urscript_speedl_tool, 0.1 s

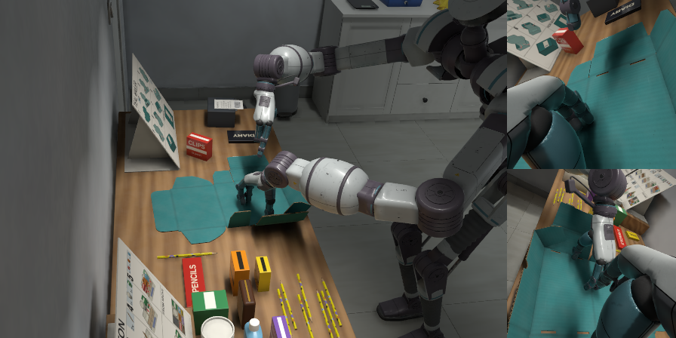R 100 997 1636, 0 100 0, -19 0 -98, 86, tips 21 -14 152, 21 130 153, 8 54 94. L 84 1125 1442, -2 100 0, 62 1 -78, 86, tips 22 -4 153, 30 -111 155, 6 -111 154. Base. Camera 1147, 4 56 83, 100 -7 0

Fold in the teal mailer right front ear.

speedl(in_tool([0.004, -0.006, 0.002, -0.10, -0.04, 0.09]), a=5) # right
rq_move(83) # right
set_thumb([-0.001, 0.072, 0.018]) # right
set_index([0.003, -0.026, 0.005]) # right
set_middle([0.000, 0.000, 0.000]) # right
speedl(in_tool([0.000, 0.000, 0.000, 0.00, 0.00, 0.00]), a=5) # left
rq_move(103) # left
set_thumb([0.000, 0.000, 0.000]) # left
set_index([0.000, 0.000, 0.000]) # left
set_middle([0.000, 0.000, 0.000]) # left
set_base([0.000, 0.000, 0.00])
